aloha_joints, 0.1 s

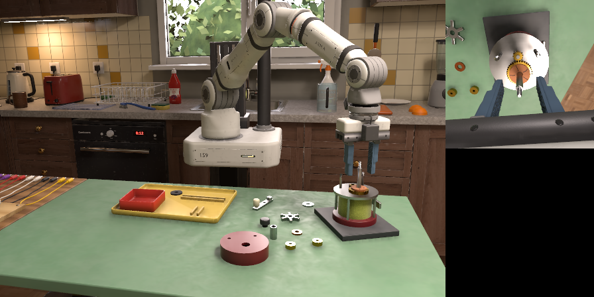R joints -39 48 68 0 63 20, 580 425 146, 0 0 -100, -33 94 0, 46. Torso joints 535. Base. Camera 1568 271 438, -96 -17 -24, -17 99 -2
[-0.685, 0.846, 1.192, 0.000, 1.107, 0.345, 0.41, 0.535, 0.000, 0.000, 0.000]

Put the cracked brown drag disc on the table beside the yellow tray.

[-0.685, 0.876, 1.220, 0.000, 1.047, 0.345, 0.41, 0.535, 0.000, 0.000, 0.000]
